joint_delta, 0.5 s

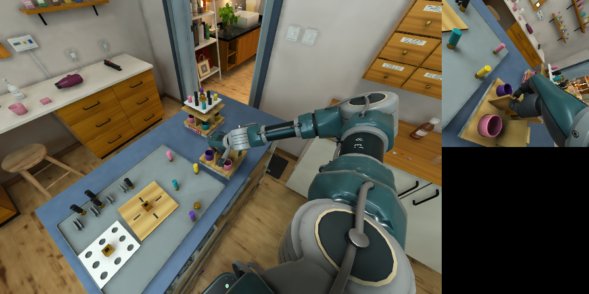R joints 85 80 -117 112 26 -32 51, 528 -355 126, 13 -21 -97, 96 28 7, 0, tips 16 41 124, 17 56 125, 6 45 63, -10 43 56, -22 42 51. Torso joints 856. Base. Head -39 48. Camera 157 -56 715, 50 -42 -76, -63 -78 2

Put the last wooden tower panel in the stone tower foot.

R502503502503503499497500t502512496i501487495m500500500r500500500l500500500
